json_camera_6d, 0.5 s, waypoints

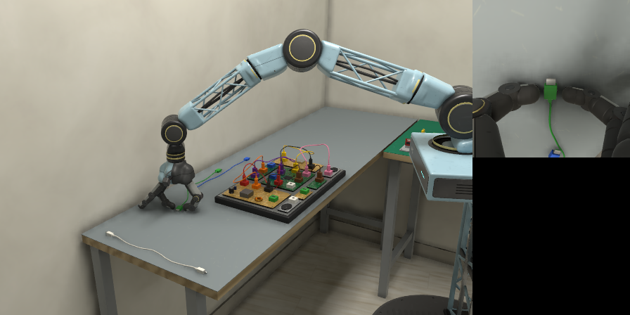R -191 171 1623, 2 93 36, -96 -9 28, 29, tips 0 -27 158, 30 123 159, 0 25 160, -30 122 159. Base. Camera 739, -3 -93 -36
{"arm": {"position": [-0.191, 0.171, 1.623], "rotation": [-0.295, 0.348, -0.890, -0.955, -0.090, 0.282], "gripper": 0.029, "thumb": [0.000, -0.027, 0.158], "index": [0.030, 0.123, 0.159], "middle": [0.000, 0.025, 0.160], "ring": [-0.030, 0.122, 0.159]}, "base": [0.000, 0.000, 0.000]}

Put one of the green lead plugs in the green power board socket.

{"arm": {"position": [-0.191, 0.173, 1.623], "rotation": [-0.296, 0.347, -0.890, -0.955, -0.089, 0.282], "gripper": 0.018, "thumb": [0.000, -0.022, 0.158], "index": [0.030, 0.125, 0.156], "middle": [0.000, 0.020, 0.160], "ring": [-0.030, 0.126, 0.156]}, "base": [0.000, 0.000, 0.000]}
